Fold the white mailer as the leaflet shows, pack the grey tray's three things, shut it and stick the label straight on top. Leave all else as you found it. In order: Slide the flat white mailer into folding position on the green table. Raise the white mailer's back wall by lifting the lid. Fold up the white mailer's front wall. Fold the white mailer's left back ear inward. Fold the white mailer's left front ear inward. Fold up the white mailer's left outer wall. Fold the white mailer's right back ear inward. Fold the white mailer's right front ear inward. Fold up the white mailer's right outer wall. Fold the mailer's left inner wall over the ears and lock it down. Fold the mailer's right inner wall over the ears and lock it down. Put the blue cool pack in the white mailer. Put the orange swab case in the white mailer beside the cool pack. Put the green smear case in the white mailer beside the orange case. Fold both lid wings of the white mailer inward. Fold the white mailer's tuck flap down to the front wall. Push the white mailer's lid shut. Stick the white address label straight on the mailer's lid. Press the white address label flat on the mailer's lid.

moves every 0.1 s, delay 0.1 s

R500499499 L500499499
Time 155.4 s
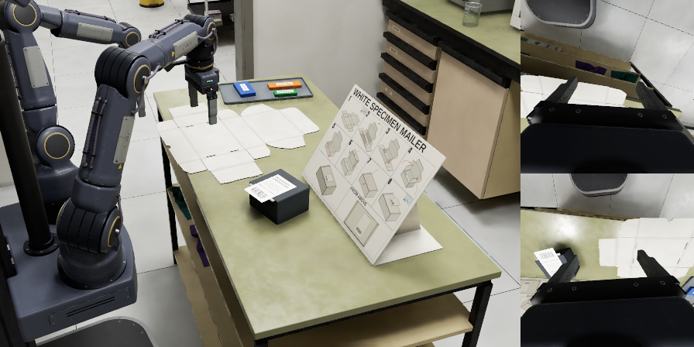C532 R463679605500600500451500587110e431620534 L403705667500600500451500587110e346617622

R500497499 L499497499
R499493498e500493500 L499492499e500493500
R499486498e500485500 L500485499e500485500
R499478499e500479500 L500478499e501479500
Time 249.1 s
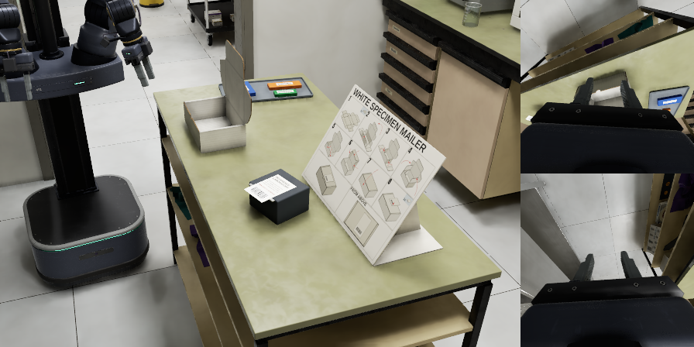C532 R326684639506597475598500522049e277586703 L413689683526596495516500599050e365587741

L548479534499480504500
L560474543499475506500
L561473544499474506500
L559474542499475506500
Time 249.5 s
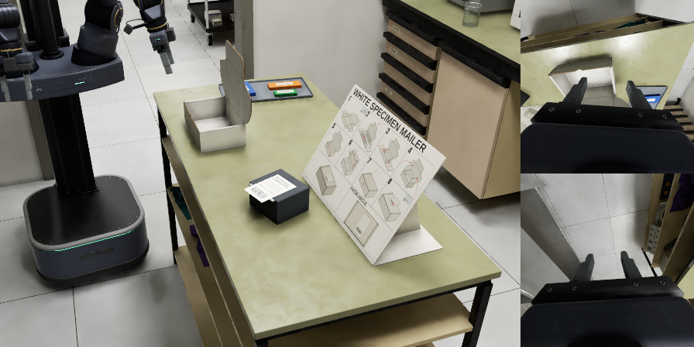C532 R326684639506597475598500522049e277586703 L435680698519598501484502599073e376586748

L558475541499475505500
L559476542499474505500
L556480540499474504500
L554488538499473503500
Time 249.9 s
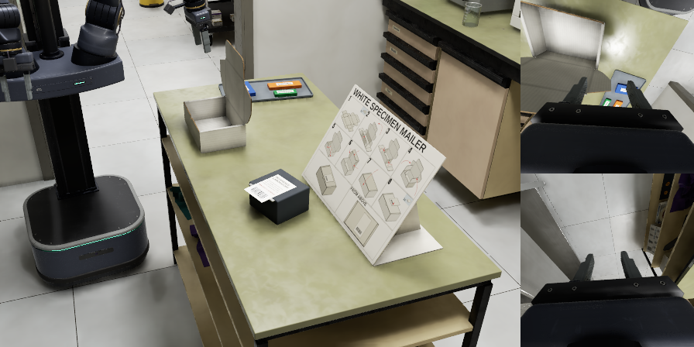C532 R326684639506597475598500522049e277586703 L460670715510599505448501586073e388589748

L553496537499472502500
L550505537500470501500
L543513535500469500500
L533522534500469499500
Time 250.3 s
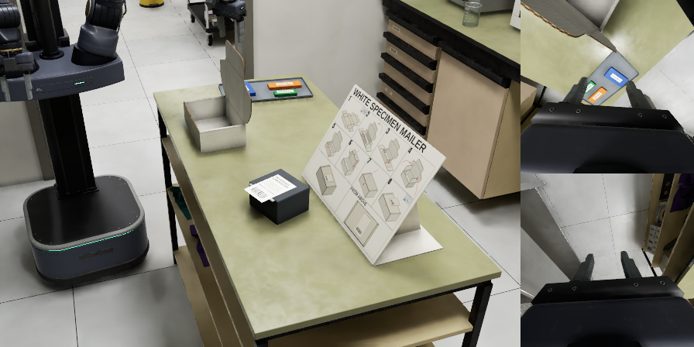C532 R326684639506597475598500522049e277586703 L481672730504600508417499556073e403600744

L523529534500470499500
L510537532500471499500
L501543531500472499500
L496547530500472499500e511516492
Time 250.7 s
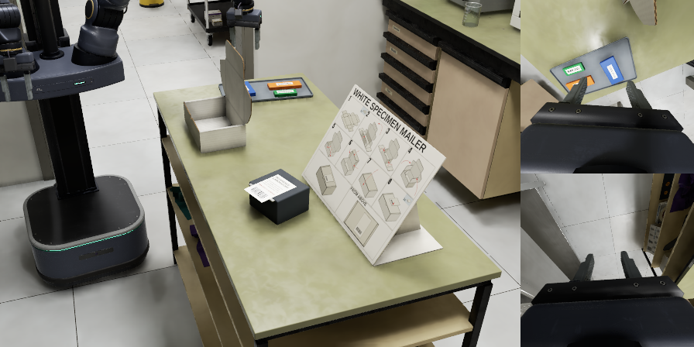C532 R326684639506597475598500522049e277586703 L487687744501600509401500516073e411607743

L495549531500471500500
L495549528500474500500
L496547524500478499500
L497547517500485499500
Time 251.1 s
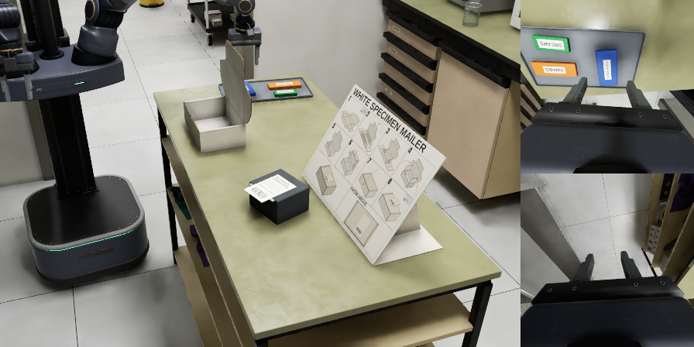C532 R326684639506597475598500522049e277586703 L486708756498600509403500478073e417615741

L498542509500491500500
L498526504
hold
L498499501
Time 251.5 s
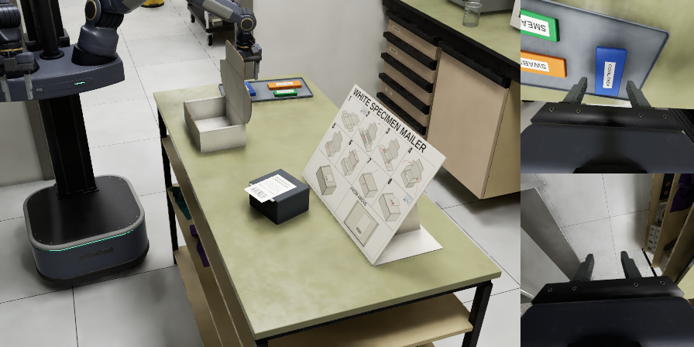C532 R326684639506597475598500522049e277586703 L486720758497600509405500470073e421622740

hold
L499501500
L499510500
L498520500
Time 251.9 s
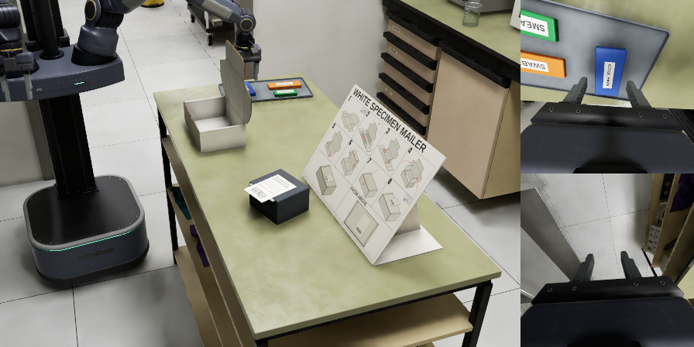C532 R326684639506597475598500522049e277586703 L485722758497600509405500470073e422622740

L497523500500499500500
L498519499
L499510500
L499503501
